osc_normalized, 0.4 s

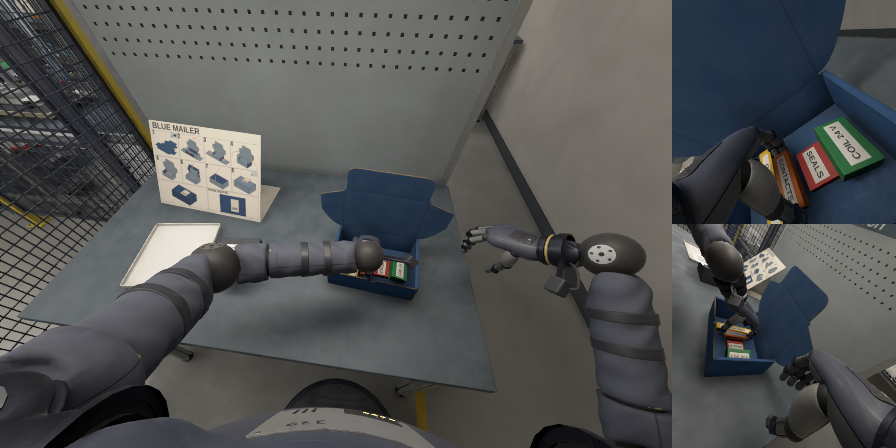R 456 -318 173, 13 12 -98, 73 66 18, 50, tips 15 14 125, 21 79 125, 4 79 125, -13 79 121, -27 82 109. L 511 -68 30, 0 0 -100, -99 10 0, 75, tips 14 6 124, 23 -84 125, 6 -85 125, -10 -43 56, -22 -42 51. Base. Head 4 51. Camera 126 6 680, 63 5 -78, 8 -100 0

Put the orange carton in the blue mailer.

[0.000, 0.000, 0.000, 0.000, 0.000, 0.000, -0.05, 0.000, 0.000, 0.000, 0.000, 0.000, 0.000, 0.000, 0.000, 0.000, 0.000, 0.000, 0.000, 0.000, 0.000, 0.000, 0.001, 0.009, -0.067, 0.000, 0.000, 0.000, -0.26, 0.000, 0.000, 0.000, 0.000, 0.000, 0.000, 0.000, 0.000, 0.000, 0.000, 0.000, 0.000, 0.000, 0.000, 0.000, 0.000, 0.000, 0.000, 0.000, 0.000]
